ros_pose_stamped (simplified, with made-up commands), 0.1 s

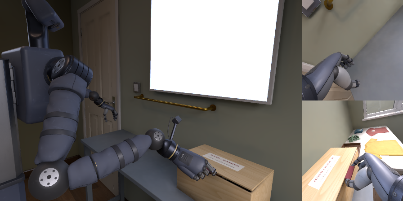R 348 -605 166, 73 -15 -67, -20 -98 0, 29, tips 16 16 124, 15 76 125, 6 45 63, -10 43 56, -22 42 51. L 580 241 150, 6 -2 -100, -92 39 -6, 52, tips 14 -14 124, 21 -80 126, 4 -80 126, -12 -81 121, -28 -83 109. Camera -224 -815 506, 77 62 -15, 63 -77 1
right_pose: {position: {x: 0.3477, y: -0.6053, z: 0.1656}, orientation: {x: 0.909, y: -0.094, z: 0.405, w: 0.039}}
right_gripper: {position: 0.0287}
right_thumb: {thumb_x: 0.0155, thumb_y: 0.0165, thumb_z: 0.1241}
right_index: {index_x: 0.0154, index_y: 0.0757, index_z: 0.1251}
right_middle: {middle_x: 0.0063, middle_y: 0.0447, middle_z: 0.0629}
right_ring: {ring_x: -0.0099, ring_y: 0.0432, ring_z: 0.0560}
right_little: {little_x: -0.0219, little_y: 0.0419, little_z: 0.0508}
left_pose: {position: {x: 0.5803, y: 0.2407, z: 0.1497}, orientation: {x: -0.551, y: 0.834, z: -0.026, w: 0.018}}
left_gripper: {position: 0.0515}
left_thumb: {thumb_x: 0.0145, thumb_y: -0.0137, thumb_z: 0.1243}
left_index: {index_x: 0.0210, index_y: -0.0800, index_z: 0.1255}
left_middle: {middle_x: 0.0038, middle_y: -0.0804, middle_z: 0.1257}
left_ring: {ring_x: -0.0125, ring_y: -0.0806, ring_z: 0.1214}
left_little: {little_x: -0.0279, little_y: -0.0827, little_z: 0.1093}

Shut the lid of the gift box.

right_pose: {position: {x: 0.3491, y: -0.6051, z: 0.1654}, orientation: {x: 0.909, y: -0.094, z: 0.405, w: 0.039}}
right_gripper: {position: 0.0132}
right_thumb: {thumb_x: 0.0178, thumb_y: 0.0359, thumb_z: 0.1203}
right_index: {index_x: 0.0174, index_y: 0.0564, index_z: 0.1210}
right_middle: {middle_x: 0.0063, middle_y: 0.0448, middle_z: 0.0630}
right_ring: {ring_x: -0.0100, ring_y: 0.0435, ring_z: 0.0559}
right_little: {little_x: -0.0212, little_y: 0.0411, little_z: 0.0514}
left_pose: {position: {x: 0.5804, y: 0.2407, z: 0.1495}, orientation: {x: -0.551, y: 0.834, z: -0.026, w: 0.018}}
left_gripper: {position: 0.0519}
left_thumb: {thumb_x: 0.0146, thumb_y: -0.0139, thumb_z: 0.1243}
left_index: {index_x: 0.0210, index_y: -0.0802, index_z: 0.1255}
left_middle: {middle_x: 0.0038, middle_y: -0.0801, middle_z: 0.1257}
left_ring: {ring_x: -0.0125, ring_y: -0.0808, ring_z: 0.1215}
left_little: {little_x: -0.0278, little_y: -0.0828, little_z: 0.1093}
